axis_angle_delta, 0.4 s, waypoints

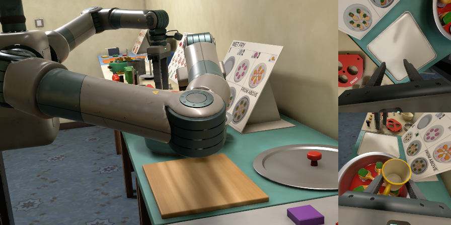R 558 -10 119, 19 68 -71, 98 -18 9, 71. L 500 347 113, 0 0 -100, -51 -86 0, 64. Base. Camera 244 -1159 391, 17 96 -24, 98 -20 -7

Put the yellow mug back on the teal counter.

right position: 13.3 -6.3 0.7; rotation: 0.20 0.66 -0.72 6.8; gripper: 6.2
left position: 0.0 0.0 0.0; rotation: 0.64 -0.73 -0.27 0.1
base: 0.0 0.0 0.0
